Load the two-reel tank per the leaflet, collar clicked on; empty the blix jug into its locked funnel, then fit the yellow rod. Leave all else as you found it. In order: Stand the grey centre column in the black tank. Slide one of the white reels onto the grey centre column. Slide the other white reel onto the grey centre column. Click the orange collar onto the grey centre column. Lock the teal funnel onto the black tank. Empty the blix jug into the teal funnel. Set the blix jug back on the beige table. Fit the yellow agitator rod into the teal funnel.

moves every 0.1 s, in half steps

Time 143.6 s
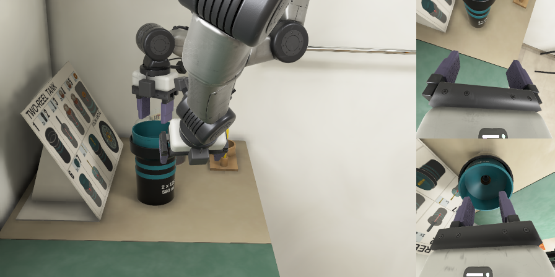C523 R471605514500600500591500458050e546562545 L493601460486571569598500520094e506511370

hold
B499500501
B491499507
B477498518
B461496531
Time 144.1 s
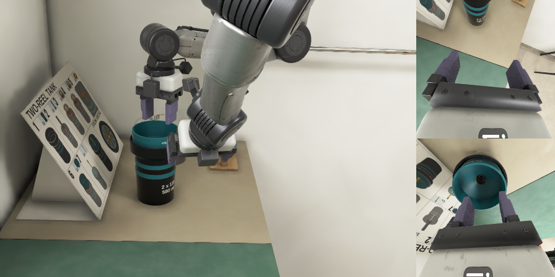C523 R475605511500600500592500461050e549562545 L499601458484571568597500523094e512511369

L508502497 B450495540
B446496542
B451499538
B463500529
B480500516
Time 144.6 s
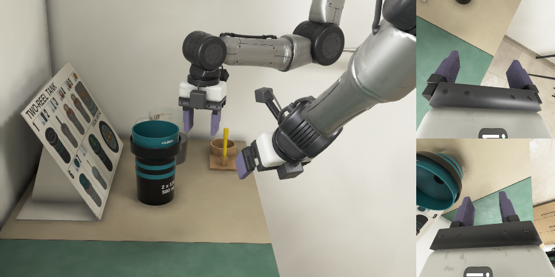C523 R499606499500600500596500474050e567562543 L530602449475571566593500536094e554511363

hold
hold
hold
hold
hold
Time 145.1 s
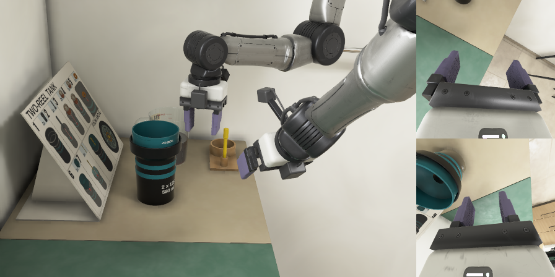C523 R499605499500600500596500474050e568562543 L530601449475571566593500536094e557511363

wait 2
R499500503500498500500
R496500506500494500500
R491498511500490500500e495500504
R486496515500484500500e494500502
R481496519500478500500e493500504
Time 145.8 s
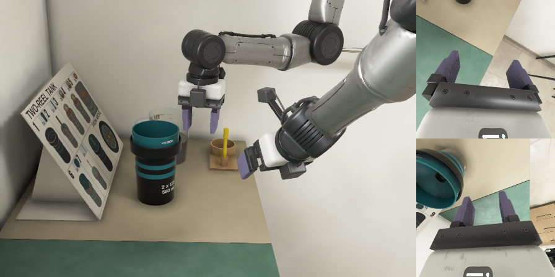C523 R497605501500600500598500480050e567562543 L530601449475571566593500536094e557511363

R477496527501474502500e489500510
R475494532501470502500e487498513
R473492534501464502500e485498513
R468490538499460503500e484498514
R466490543499456503500e482498516
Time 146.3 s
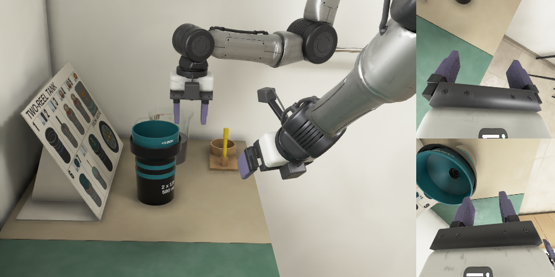C523 R491603509499600500600501509050e564562547 L530601449475571566593500536094e557511363

R463488548501454502500e480498517
R462486551501450502500e478498518
R461484553501446504500e477498518
R459482554501444504500e477496520
R460480556501444504500e477494520
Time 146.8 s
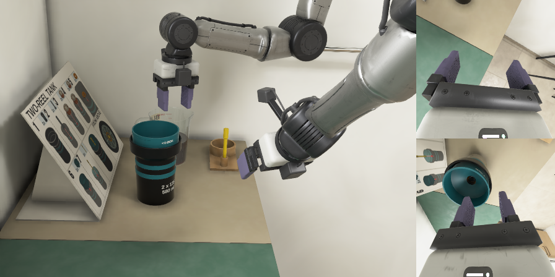C523 R481600522496600499585503552050e558561551 L530601449475571566593500536094e557511363

R458478558501444504500e477494520
R459476560502442506500e477494520
R462476557502442506500e477494520
R462474557502442506500e478494522
R464474556503444508500e480494522
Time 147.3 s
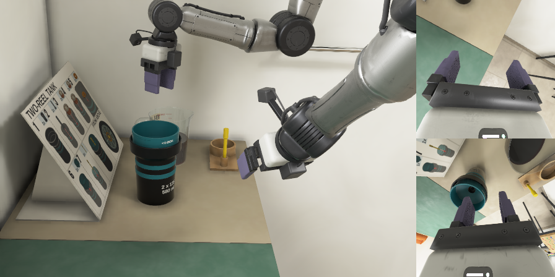C523 R470594536493600498549505587050e552560557 L530601449475571566593500536094e557511363

R468474555503446508500e481492519
R469472552503448508500e481492519
R471474552504450507500e481492519
R473474547504454507500e482494516
R478476541504458507500e484492514
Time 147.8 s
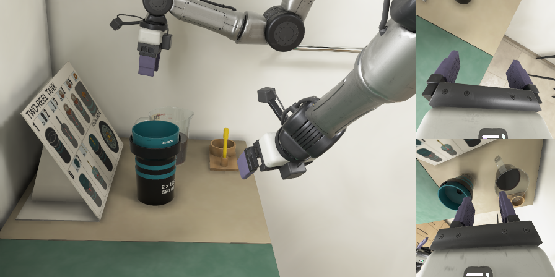C523 R463587549488599496509505599050e547558561 L530601449475571566593500536094e557511363

R481478538504462505500e485494513
R482480535504466505500e487494513
R485482530504470505500e489496512
R487484525502474506500e492496509
R492488520501480504500e494496506
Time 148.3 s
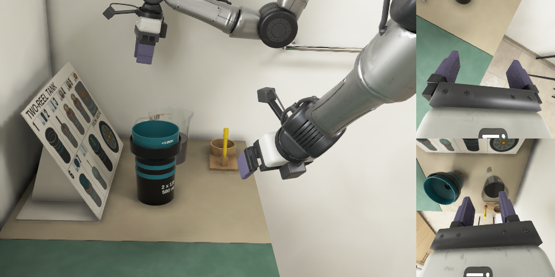C523 R458582558485599495475501597050e544556564 L530601449475571566593500536094e557511363

R494492515503486503500e496496506
R497494509503492501500e497498503
R497498505
hold
hold
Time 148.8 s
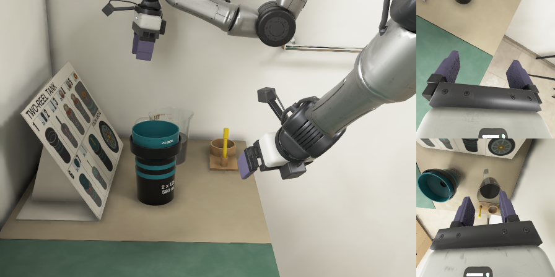C523 R457580560484599495469500595050e544556565 L530601449475571566593500536094e557511363

hold
L500502500
R500508500e500510500 L500508500e500508500
R500522500e500522500 L500520500e500522500
R502536499e500536500 L500534500e500536500
R502546499e503542501 L500546500e501546502
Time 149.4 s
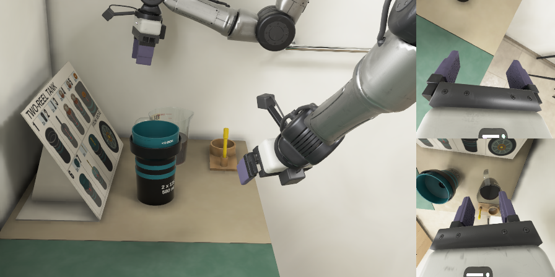C523 R457585560484599495469500595050e544560565 L530605449475571566593500536094e557515363

R500556500e504546501 L500556500e503554503
R500552500e502546499 L500552500e503550503
R500548500e502546499 L502548499e501548502
R500544500e500544500 L500544500e500544500
R500544500e500544500 L500546500e500546500
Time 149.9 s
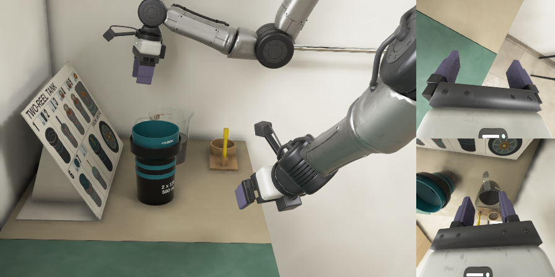C523 R457598560484599495469500595050e544571565 L530618449475571566593500536094e557528363

R500544500e500544500 L500544500e500544500
R500542500e500544500 L500544500e500544500
R500542500e500544500 L500542500e500542500
R500542500e500544500 L500542500e500544500
R500544500e500544500 L500542500e500542500
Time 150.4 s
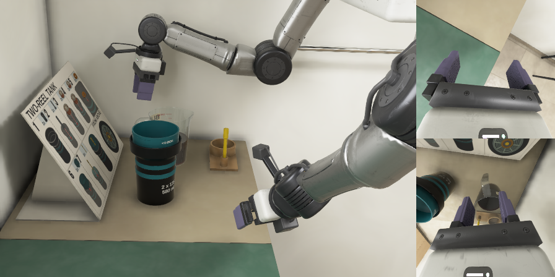C523 R457609560484599495469500595050e544583565 L530630449475571566593500536094e557539363

R500542500e500544500 L500542500e500542500
R500542500e500544500 L500542500e498542501
R500536500e498544501 L500538500e497538499
R500526500e498538501 L500526500e497530497
L500512500
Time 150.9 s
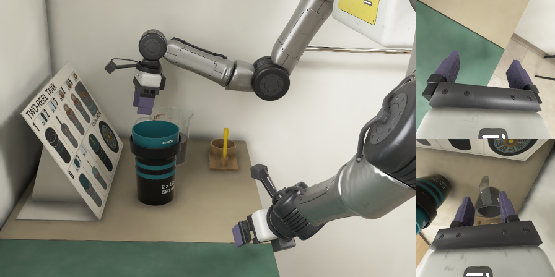C523 R457618560484599495469500595050e544594565 L530639449475571566593500536094e557549363

hold
R498500501
hold
hold
R497516499
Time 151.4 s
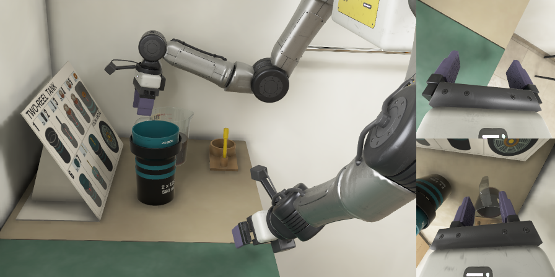C523 R457619560484599495469500595050e544594565 L530640449475571566593500536094e557549363

R495534497
R492552496
R491560497
R489558497
R491550499
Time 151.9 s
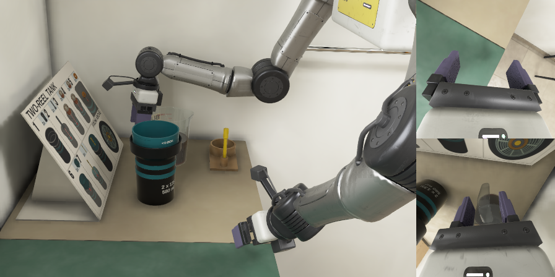C523 R455631560484599495469500595050e544594564 L530640449475571566593500536094e557550363

R493532498499500503500
R496518499
R498508501
hold
R500500500
R502500499500500500460
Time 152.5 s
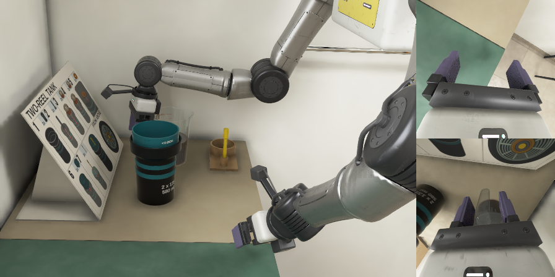C523 R454636559483598494469500595050e543594564 L530640449475571566593500536094e557550363

R502500499500500500460
R500500500500500500460
hold
R500500500500500500460
R500500500500500500462
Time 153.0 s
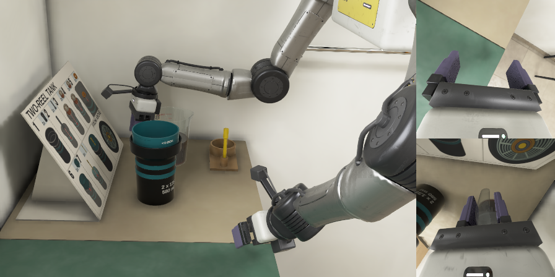C523 R454636559483598494469500595029e544594564 L530640449475571566593500536094e557550363

hold
hold
hold
hold
R500494500
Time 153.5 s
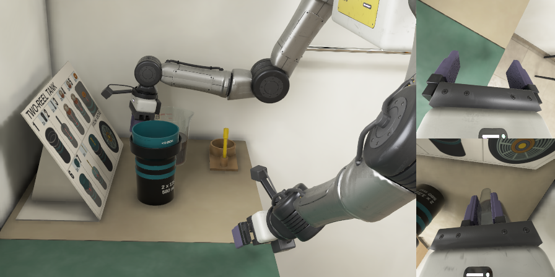C523 R454636559483598494469500595022e544594564 L530640449475571566593500536094e557550363

R500486500
R500474500
R498464501
R498466501
R499472503
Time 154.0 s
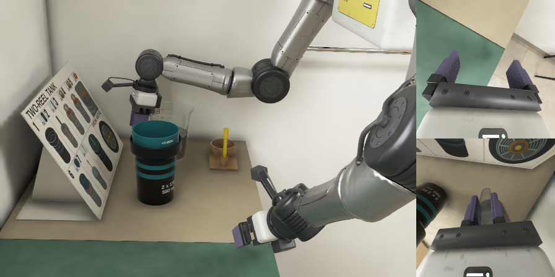C523 R454630559481598494469500595022e544594564 L530640449475571566593500536094e557550363

R501484502
hold
R500496500
R500496500503500495500
hold
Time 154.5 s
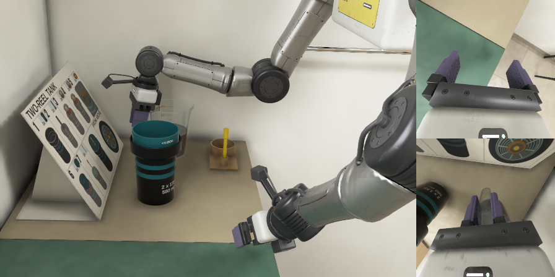C523 R454629559482598494469500595022e543594565 L530640449475571566593500536094e557550363

R500496500502500493500
hold
hold
hold
hold
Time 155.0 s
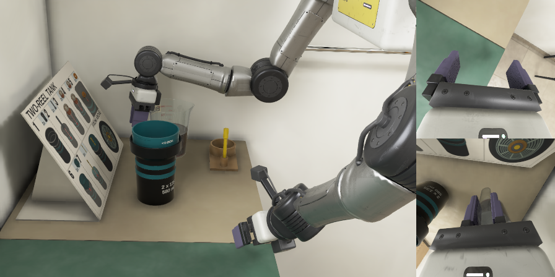C523 R454629559483598494469500595022e543594565 L530640449475571566593500536094e557550363

R498490501502502499500
R496482499503508501500
R492470494502514506500
R489462491503520509500
R487456492502524512500
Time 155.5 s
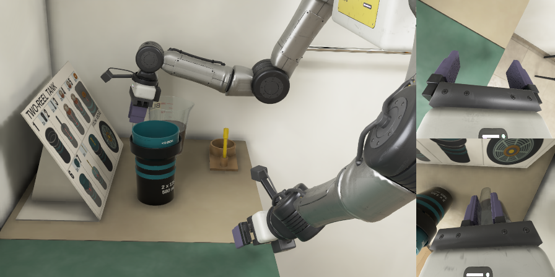C523 R452624558477597497478498597022e544594563 L530640449475571566593500536094e557550363

R487456492503526514500
R487454492503526514500
R489454491503526514500
R489454491503526514500
R487454494503526514500
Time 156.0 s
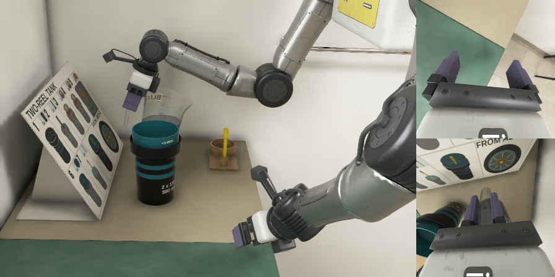C523 R449613556462592505501495600022e545595557 L530640449475571566593500536094e557550363

R487454492503524514500
R487454492503524514500e499500466
R489454491503526514500
R489454491501526515500
R487452492501526515500
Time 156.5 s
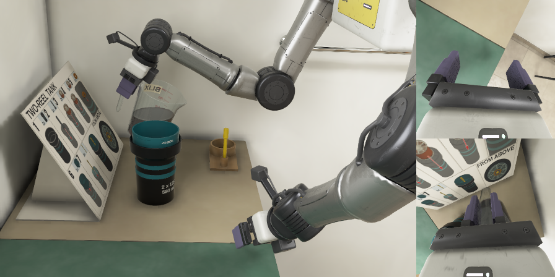C523 R446602554451586517525495597022e544595549 L530640449475571566593500536094e557550363

R487454492503526514500
R488460489503526514500
R491466491504524513500
R491472492504524513500
R489476493507526515500
